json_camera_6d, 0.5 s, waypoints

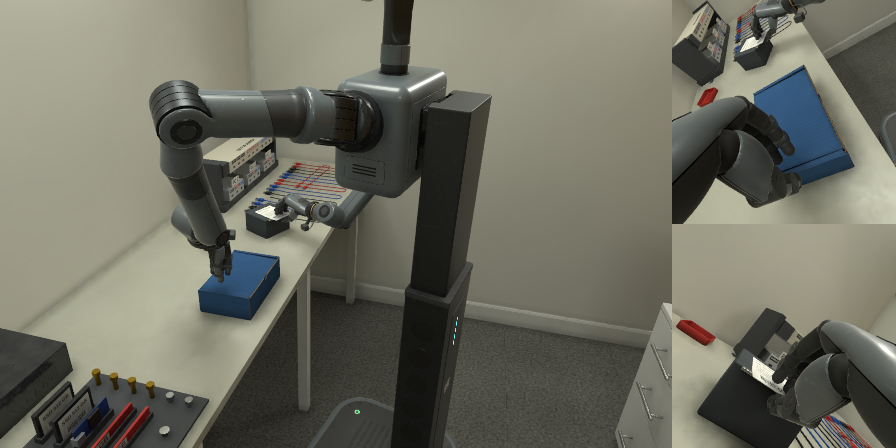R -193 -32 1813, -56 42 71, -53 -85 9, 11, tips 17 31 124, 25 60 124, 6 57 125, -13 57 121. L -296 129 1334, 5 93 37, -7 38 -92, 20, tips 17 -29 123, 25 -65 125, 6 -65 125, -14 -65 121. Base. Camera 865, 2 -90 -45
{"right": {"position": [-0.193, -0.032, 1.813], "rotation": [-0.637, 0.325, -0.699, -0.527, -0.846, 0.086], "gripper": 0.011, "thumb": [0.017, 0.031, 0.124], "index": [0.025, 0.060, 0.124], "middle": [0.006, 0.057, 0.125], "ring": [-0.013, 0.057, 0.121]}, "left": {"position": [-0.296, 0.129, 1.334], "rotation": [0.996, -0.020, -0.083, -0.069, 0.377, -0.923], "gripper": 0.020, "thumb": [0.017, -0.029, 0.123], "index": [0.025, -0.065, 0.125], "middle": [0.006, -0.065, 0.125], "ring": [-0.014, -0.065, 0.121]}, "base": [0.000, 0.000, 0.000]}

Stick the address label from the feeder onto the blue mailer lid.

{"right": {"position": [-0.193, -0.032, 1.814], "rotation": [-0.637, 0.326, -0.699, -0.528, -0.845, 0.087], "gripper": 0.006, "thumb": [0.017, 0.032, 0.124], "index": [0.024, 0.051, 0.125], "middle": [0.006, 0.057, 0.125], "ring": [-0.013, 0.053, 0.120]}, "left": {"position": [-0.296, 0.129, 1.334], "rotation": [0.996, -0.020, -0.083, -0.069, 0.377, -0.923], "gripper": 0.020, "thumb": [0.017, -0.029, 0.123], "index": [0.025, -0.065, 0.124], "middle": [0.006, -0.065, 0.125], "ring": [-0.015, -0.066, 0.121]}, "base": [0.000, 0.000, 0.000]}
